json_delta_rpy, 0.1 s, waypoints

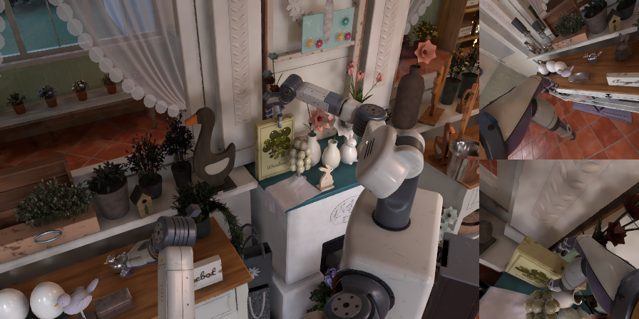R 589 -675 1200, -1 0 -100, 77 -63 0, 62, tips 15 8 125, 24 85 126, 7 86 126, -10 40 66, -22 39 60. L 550 232 1247, 0 0 -100, -100 0 0, 96, tips 15 12 123, 21 -106 124, 4 -106 125, -13 -107 122, -28 -104 102. Base. Camera 41 715 2032, 38 -73 -57, -90 -44 -4

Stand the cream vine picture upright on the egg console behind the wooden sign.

{"right": {"position": {"x": 0.6, "y": 0.1, "z": -5.0}, "rotation": {"roll": -0.1, "pitch": -0.1, "yaw": 0.5}, "grip": 0.66, "thumb": {"thumb_x": 0.0, "thumb_y": 0.1, "thumb_z": 0.0}, "index": {"index_x": 0.0, "index_y": 0.6, "index_z": -0.2}, "middle": {"middle_x": -0.1, "middle_y": 0.6, "middle_z": -0.1}, "ring": {"ring_x": 0.0, "ring_y": 0.0, "ring_z": 0.1}, "little": {"little_x": 0.2, "little_y": 0.0, "little_z": 0.0}}, "left": {"position": {"x": 0.2, "y": 0.1, "z": -0.1}}, "base": {"forward": -0.5, "left": -0.2, "turn_left": 0.0}}
